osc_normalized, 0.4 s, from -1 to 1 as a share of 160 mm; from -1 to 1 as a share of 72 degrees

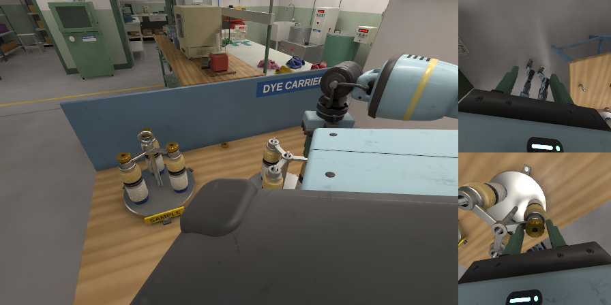R 82 -599 219, 0 0 -100, -94 -33 0, 46. L 398 253 317, 0 1 -100, 31 -95 -1, 64. Base. Head -66 38. Camera 123 -79 578, 32 -72 -61, -91 -41 0

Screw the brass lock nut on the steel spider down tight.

[0.000, 0.000, 0.000, 0.000, 0.000, 0.660, 0.17, 0.000, 0.000, 0.000, 0.000, 0.000, 0.000, -0.16, 0.000, 0.000, 0.000, 0.000, 0.000]
